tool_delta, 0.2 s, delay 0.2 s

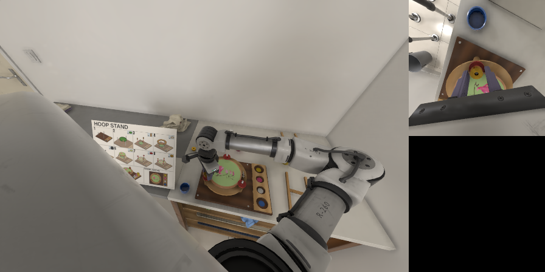R 13 543 336, 1 100 0, -43 0 90, 35. Base. Camera 647, 0 68 73, 100 0 0

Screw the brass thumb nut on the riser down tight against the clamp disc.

R500500500499500391500 B500500500
